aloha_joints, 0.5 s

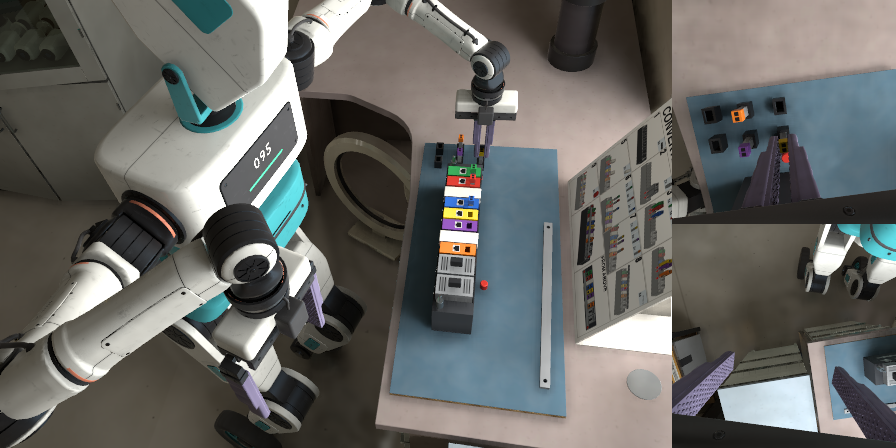R joints 139 56 -104 107 -56 108 -127, 360 -275 412, 0 0 -100, 0 100 0, 128. L joints 79 89 -98 104 85 -72 -56, 355 495 68, 0 0 -100, 95 32 0, 11. Torso joints 306. Base. Camera 658 -513 1138, -38 50 -78, 87 48 -11
[1.381, 1.552, -1.704, 1.807, 1.487, -1.257, -0.972, 0.09, 2.434, 0.985, -1.822, 1.866, -0.975, 1.886, -2.224, 1.00, 0.306, 0.000, 0.000, 0.000]

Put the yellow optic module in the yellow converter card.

[1.502, 1.564, -1.517, 1.903, 1.563, -1.555, -0.902, 0.00, 2.433, 0.985, -1.822, 1.865, -0.975, 1.886, -2.225, 1.00, 0.306, 0.000, 0.000, 0.000]
